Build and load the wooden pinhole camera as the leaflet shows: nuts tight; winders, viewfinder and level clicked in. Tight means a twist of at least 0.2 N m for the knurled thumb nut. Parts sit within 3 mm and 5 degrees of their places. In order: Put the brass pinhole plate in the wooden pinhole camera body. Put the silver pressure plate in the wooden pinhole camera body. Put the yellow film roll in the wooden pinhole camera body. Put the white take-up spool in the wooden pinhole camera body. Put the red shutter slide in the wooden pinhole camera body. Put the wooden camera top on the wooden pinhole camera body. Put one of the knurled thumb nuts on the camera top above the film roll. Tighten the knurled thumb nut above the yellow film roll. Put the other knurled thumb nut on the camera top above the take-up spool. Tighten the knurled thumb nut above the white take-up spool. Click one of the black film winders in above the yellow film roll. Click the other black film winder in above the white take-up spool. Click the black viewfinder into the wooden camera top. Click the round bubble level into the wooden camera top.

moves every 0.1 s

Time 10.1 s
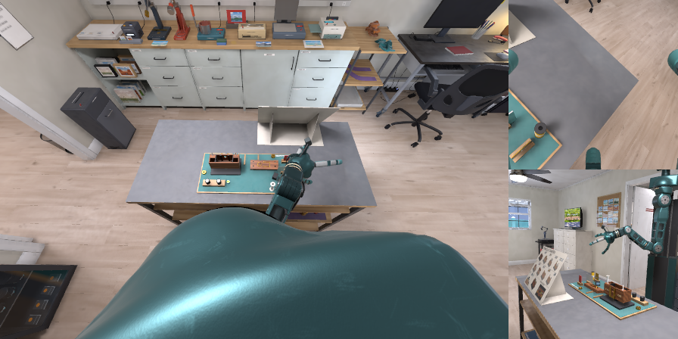C561 R563644338576551540541510409148t500416653i573542653m427542653e499647248

hold
B501500496
B505500484
B510500467
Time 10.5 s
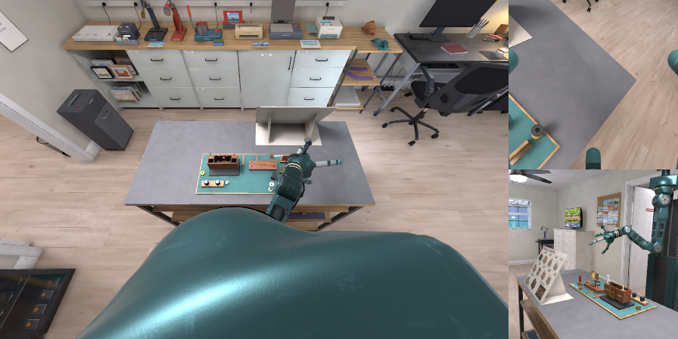C560 R563643339576551540541510409148t500416653i573542653m427542653e498647248

B515499451
R501501502 B518499439
B521499432
B522499427
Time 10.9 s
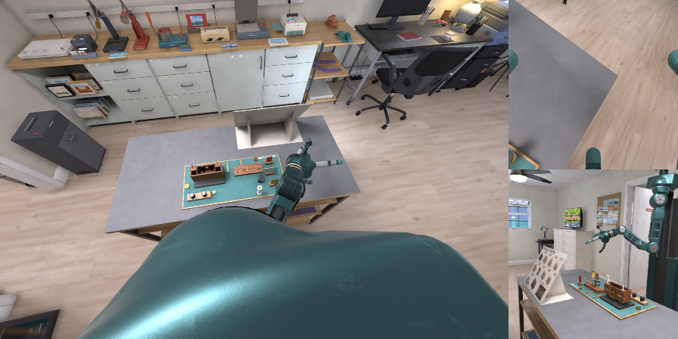C561 R563644338576551540541510409148t500416653i573542653m427542653e499647246

R501500499 B522498425
B521498428
B520499437
R500500500 B516499450
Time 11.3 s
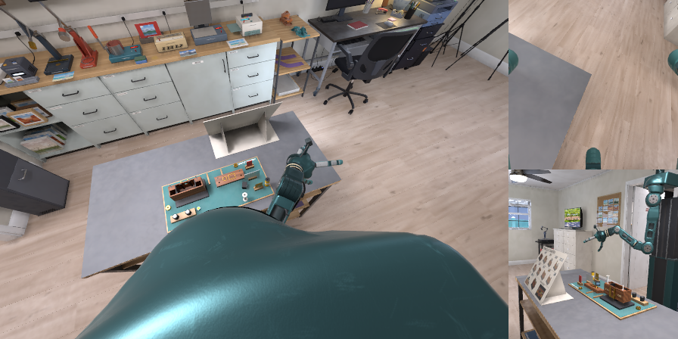C561 R563644338576551540541510409148t500416653i573542653m427542653e499647247

B512499462
B507500477
R499499499
hold
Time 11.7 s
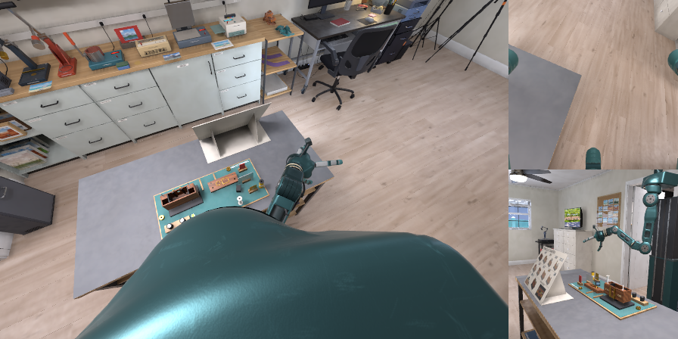C561 R563644338576551540541509409148t500416653i573542653m427542653e499647247

hold
hold
hold
hold
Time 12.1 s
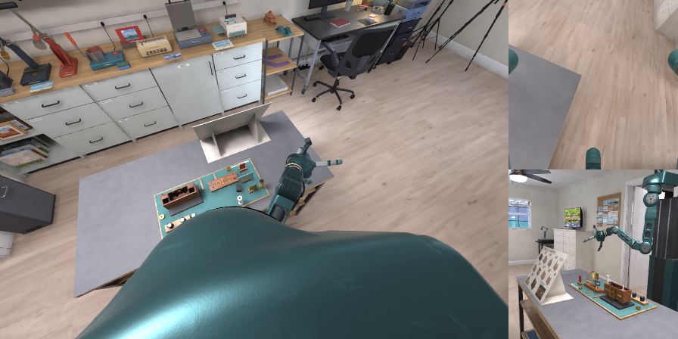C561 R563643338576551540541510409148t500416653i573542653m427542653e499647248

hold
hold
R499489502499497498500t500502500i498499500m502499500
R496478508497494497500t500508500i493496500m507496500
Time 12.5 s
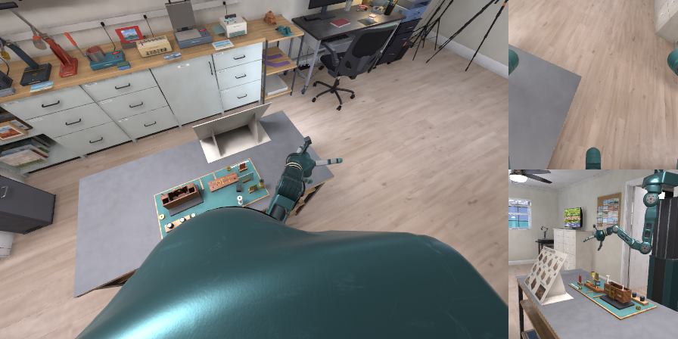C561 R563641339576550542544508410148t500417653i571541653m429541653e499647249

R492470520496488498500t500512500i490494500m510494500
R486470532495484499500t500511500i490495500m510494500
R482473540495481501500t500508500i491495500m509495500
R477479544496480503500t500505500i491495500m509495500
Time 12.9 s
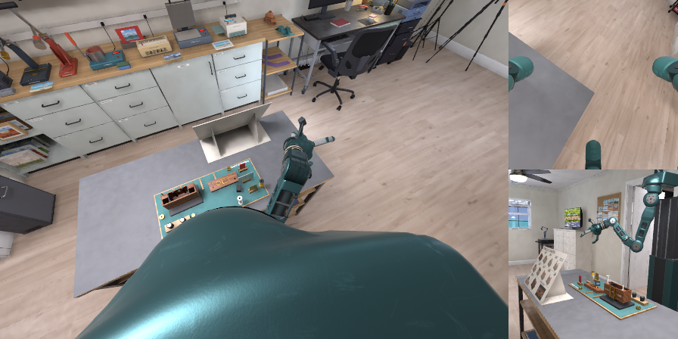C561 R556629353565553554563502422121t500431653i559534653m441534653e506645262

R474485544496479505500t500505500i491495500m509495500
R471488543496479506500t500506500i491495500m509495500
R469491542497479507500t500507500i491495500m509495500
R466494542497480508500t500508500i491495500m508495500
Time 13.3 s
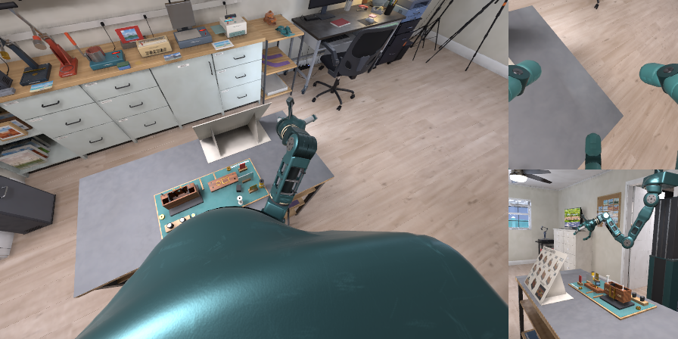C561 R543625371543560567583505444100t500438653i549528653m451528653e513639278

R465496540498480508500t500508500i496498500m504498500
R463497539498479507500t500508500i497498500m503498500
R461499537498479507500t500499500m501500500
R460499535499480508500t500502500i490494499m510494499
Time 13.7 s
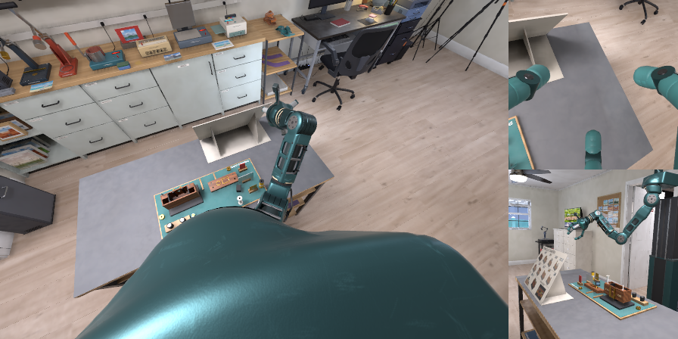C561 R526624387516566574594512469090t500444653i545526653m455526653e515632290

R458500533499480508500t500500499i499499500m501499500
R457500532499480507500t500504500
R455500530499480507500t500501500i502501500m499501500
R454500528498480507500t500504500i502501500m498501500
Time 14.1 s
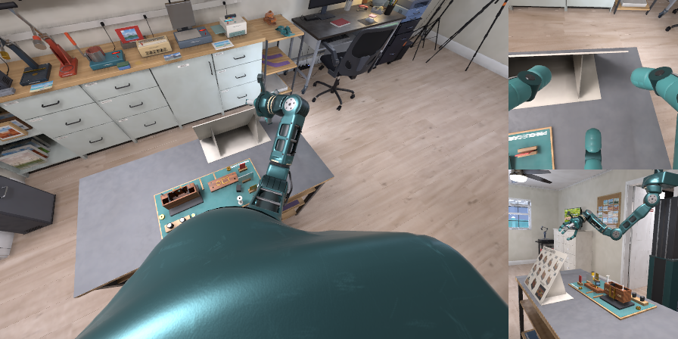C561 R507625400488567573598521496085t500447653i542525653m457525653e515624301

R453501527498479506500
R453500525498479505500
R455501522497480503500
R459501518496481501500
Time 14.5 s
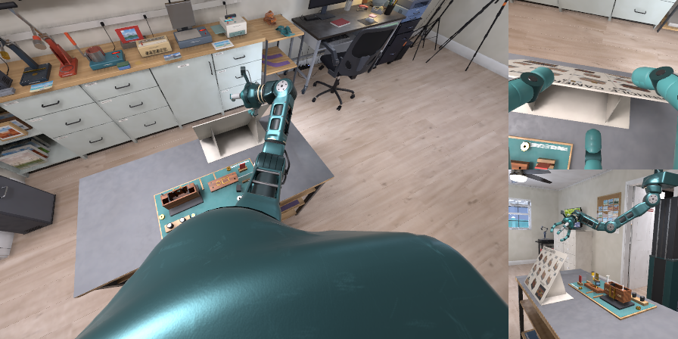C561 R487625409464569563593527523084t500449652i543525653m456525653e512611313

R470501512497484500500
R484501506498489499500
R494500502
R499499500500498499500
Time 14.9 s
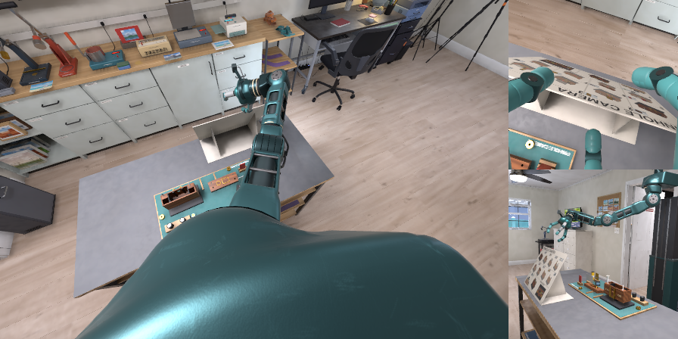C561 R481625411457571556590527535084t500449652i543525653m456525653e510598321

hold
hold
R501499497503502500500t500503500i498499500m502499500
R502498492506504501500t500508500i493496500m507496500
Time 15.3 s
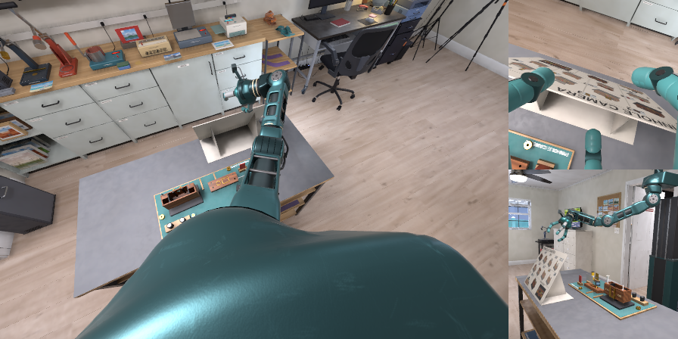C561 R481625411458569559590526535082t500451652i543525653m457525653e510600320

R506503482510506501500t500512500i490494500m510494500
R509508472512507501500t500512500i489494500m511494500
R511518462512508500500t500512500i489494500m511494500
R512524457510508499500t500512500i489494500m511494500
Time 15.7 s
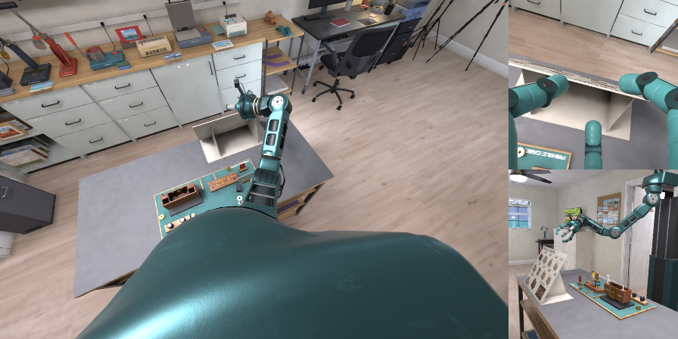C561 R485629399464559573593521529053t500466653i530518653m469518653e510621305

R512529455506508498500t500512500i489494500m511494500
R512530456502507497500t500512500i489494500m511494500
R511531457498506497500t500509500i492495500m509495500
R511531458494506496500t500506498i492495497m508495497
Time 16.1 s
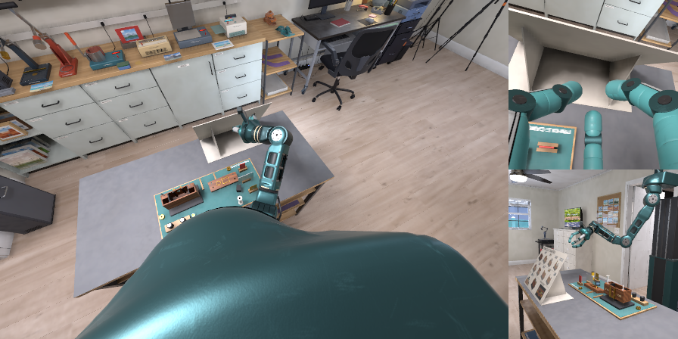C561 R491641381474559577597517520026t500479653i519511653m481511653e507637284

R510532458491506496500t500501500i498499500m502499500
R509532459488505495500t500502500i497498499m503498499
R508533460484505495500t500510496i488493494m512493494
R507533461480505495500t500502500i498499500m502499500
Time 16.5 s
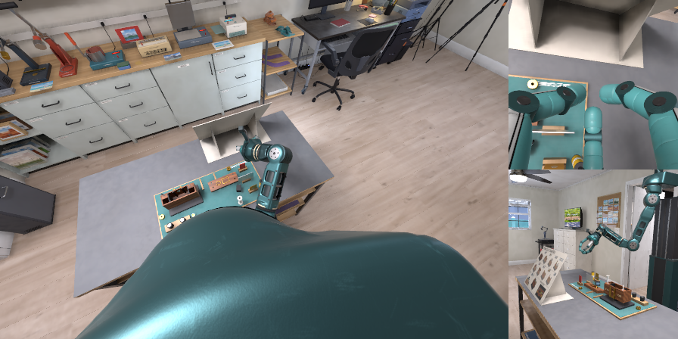C561 R495655364484573566599513509010t500486650i511506649m489506649e505643271

R507534462477505495500t500505498i493496497m507496497
R506534463475505495500t500496503i505503504m495503504
R505534465473505495500
R505533468471504495500
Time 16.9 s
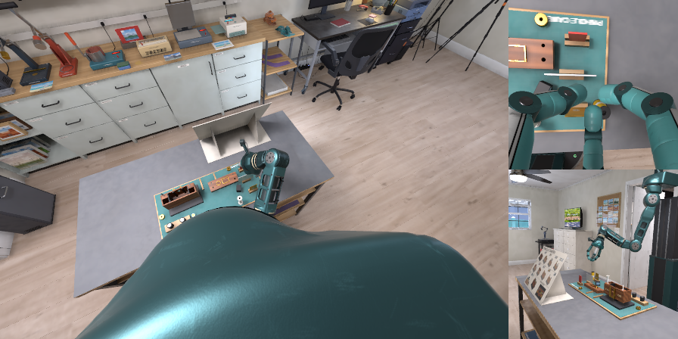C561 R498670348494593536600507499016t500483652i514508652m486508652e503644268

R504530474472504495500i502501501
R502528479474504496500
R501523486479503498500
R501517492486502499500
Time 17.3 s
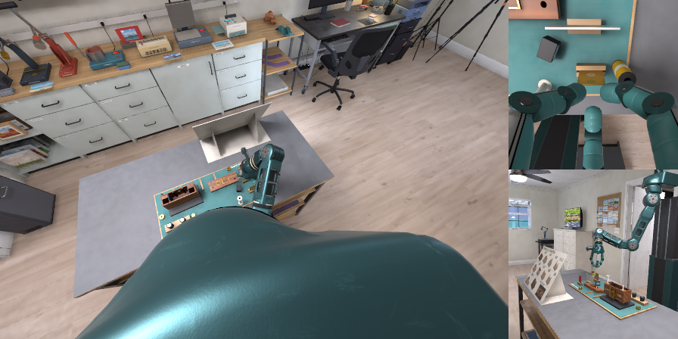C561 R499681339500600504600501493017t500483653i515508653m485508653e503642273

R501510497493502499500
R500504498
hold
hold
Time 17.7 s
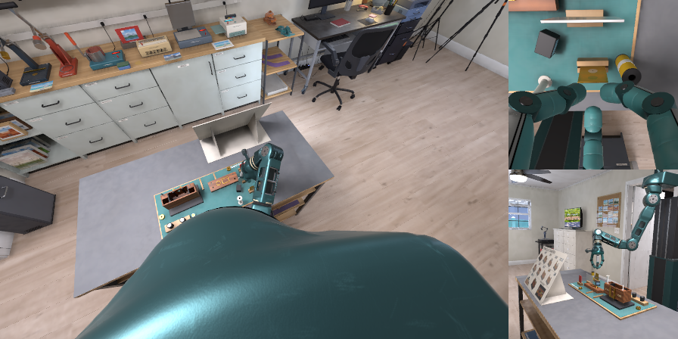C561 R499683338501600500600499491017t500483653i515508653m485508653e503642274

hold
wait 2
R500508500
R500516500
R500521500500499501500
